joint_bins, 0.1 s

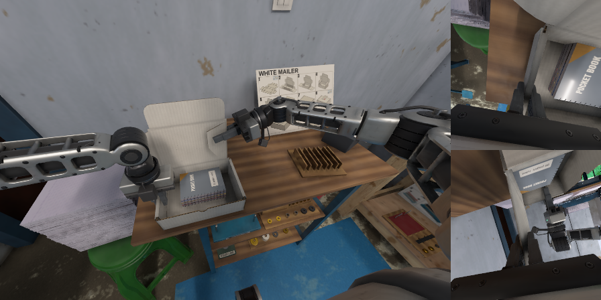R joints 77 51 -87 87 -24 54 -82, 485 -91 1007, -1 95 -31, -100 1 8, 9. L joints 87 34 -99 112 83 -81 77, 385 100 886, 0 0 -100, -1 -100 0, 9. Torso joints 407. Base. Head -15 42. Camera 121 -21 1287, 72 -19 -67, -26 -97 0

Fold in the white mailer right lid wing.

127 129 128 129 128 127 128 11 128 128 128 128 128 128 128 0 128 128 128 128 128 128
